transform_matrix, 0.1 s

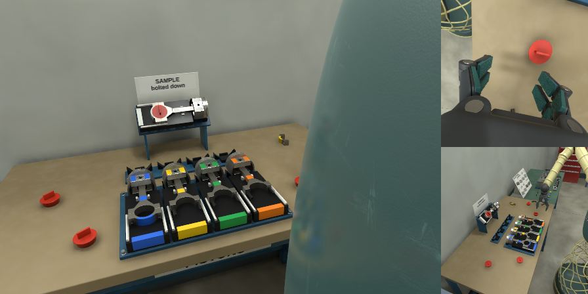R 489 -409 72, 1 2 -100, 94 -35 0, 88. Base. Camera 61 226 473, 77 -49 -41, -55 -83 -4
matrix: 0.351 0.936 0.010 0.489 0.936 -0.351 0.017 -0.409 0.019 0.004 -1.000 0.072; gripper: 0.088
base: 0.000 0.000 0.000

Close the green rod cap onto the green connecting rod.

matrix: 0.208 0.978 0.005 0.476 0.978 -0.208 0.002 -0.462 0.003 0.005 -1.000 0.071
